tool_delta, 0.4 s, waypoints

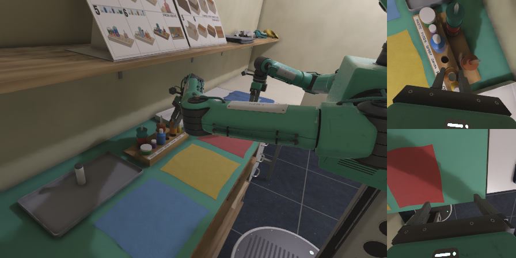R 370 384 1068, 0 100 0, 50 0 87, 110. L -48 451 866, -37 91 -20, -47 0 88, 32. Base. Camera 546, 5 48 88, 99 -10 0

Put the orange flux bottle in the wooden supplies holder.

R500500500500500500500 L499500502500500500496 B500500500
